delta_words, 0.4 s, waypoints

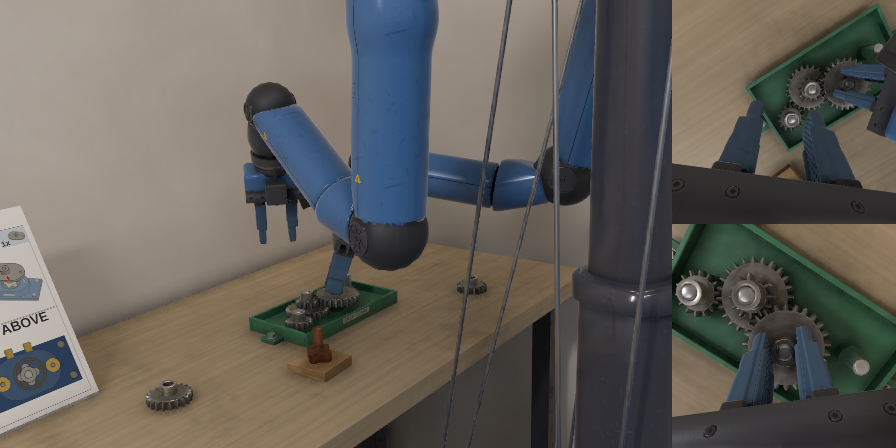R -26 437 1267, -33 95 -1, -3 0 100, 24. L -114 321 1207, -4 95 30, 99 0 13, 38. Base. Camera 1375, -1 25 97, 100 5 0

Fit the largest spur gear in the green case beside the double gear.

R right 1 open 14 L right 0 B500500500
